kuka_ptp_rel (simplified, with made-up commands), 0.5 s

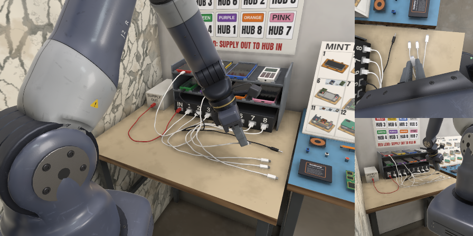R joints 34 45 99 -45 31 96, 396 -320 82, -3 -42 -91, -100 3 1, 11. Torso joints 520. Base. Camera -161 -204 471, 87 10 -49, 7 -100 -7

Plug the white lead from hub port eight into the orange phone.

PTP_REL {A1 -2.13, A2 -0.15, A3 -3.90, A4 6.15, A5 -4.72, A6 -23.16}
GRIP(0.4)
